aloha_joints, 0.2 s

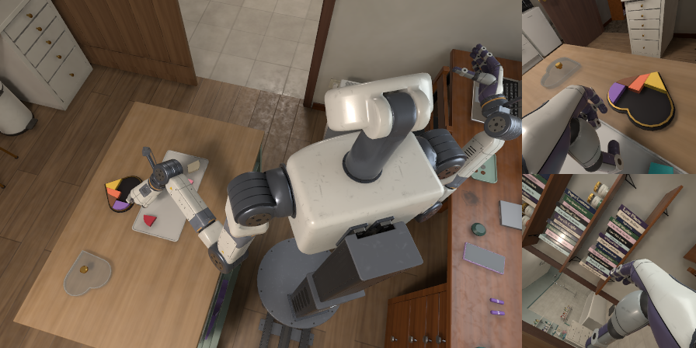R joints -5 15 75 137 77 -67 65, 347 -491 467, 87 48 9, 48 -88 3, 96, tips 15 -12 123, 21 106 124, 4 106 125, -13 107 122, -28 104 102. L joints -7 13 28 105 -22 -87 92, 365 568 50, 30 13 -94, 40 -92 0, 30, tips 16 -17 108, 15 -81 115, 6 -43 74, -10 -40 66, -22 -39 59. Torso joints 852. Base. Camera -196 283 1164, 43 -12 -90, -26 -97 1
[-0.119, 0.230, 0.492, 1.841, -0.383, -1.512, 1.613, 0.32, 0.016, -0.017, 0.108, 0.015, -0.081, 0.115, 0.006, -0.043, 0.074, -0.010, -0.040, 0.066, -0.022, -0.039, 0.059, -0.096, 0.255, 1.317, 2.388, 1.336, -1.167, 1.131, 1.00, 0.015, -0.012, 0.123, 0.021, 0.106, 0.124, 0.004, 0.106, 0.125, -0.013, 0.107, 0.122, -0.028, 0.104, 0.102, 0.852, 0.000, 0.000, 0.000]

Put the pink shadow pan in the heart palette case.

[-0.203, 0.263, 0.431, 1.921, -0.265, -1.471, 1.431, 0.30, 0.016, -0.017, 0.109, 0.016, -0.076, 0.109, 0.006, -0.043, 0.074, -0.010, -0.040, 0.066, -0.021, -0.039, 0.060, -0.095, 0.255, 1.316, 2.389, 1.335, -1.167, 1.132, 1.00, 0.015, -0.012, 0.123, 0.021, 0.106, 0.124, 0.004, 0.106, 0.125, -0.013, 0.107, 0.122, -0.028, 0.104, 0.102, 0.852, 0.000, 0.000, 0.000]
